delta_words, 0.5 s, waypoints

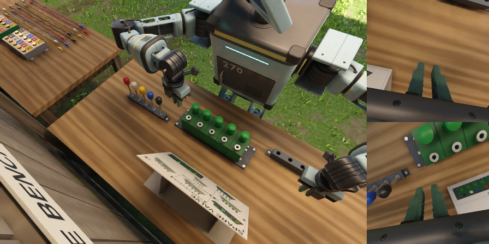R -44 667 506, 2 100 0, 67 -1 -74, 14. L 405 733 158, -1 100 0, 80 1 -60, 14. Base. Camera 904, -3 85 52, 100 3 0

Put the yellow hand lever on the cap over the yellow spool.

R left 189 down 28 away 73 cw 27 tipleft 1 open 34 L right 0 tipaway 0 B500500500
